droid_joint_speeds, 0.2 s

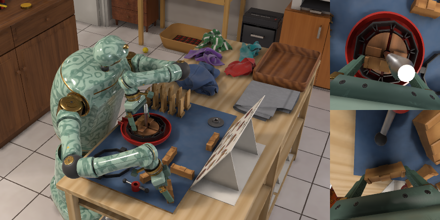R joints 92 54 -55 87 -130 100 143, 676 -324 38, 35 25 -90, -57 82 1, 99. L joints 120 1 -77 123 -137 132 73, 382 -34 81, 26 0 -96, 0 -100 0, 110. Torso joints 117. Base. Camera 1235 -1454 1297, -37 73 -57, 89 46 1

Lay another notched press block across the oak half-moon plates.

[0.00, 0.00, 0.00, -0.01, 0.00, 0.00, -0.01, 0.19, 0.01, 0.01, 0.01, 0.01, 0.01, 0.01, -0.01, 0.00, 0.000, 0.000, 0.000, 0.00]
